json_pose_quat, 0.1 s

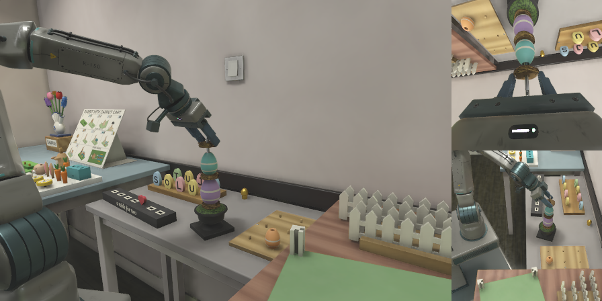R 422 -244 261, 54 -36 -76, 55 83 0, 49. Base. Camera -323 -451 381, 96 20 -19, 20 -98 -4
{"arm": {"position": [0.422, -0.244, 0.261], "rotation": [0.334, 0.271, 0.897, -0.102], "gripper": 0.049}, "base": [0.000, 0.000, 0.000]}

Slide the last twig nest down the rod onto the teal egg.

{"arm": {"position": [0.422, -0.244, 0.246], "gripper": 0.043}}
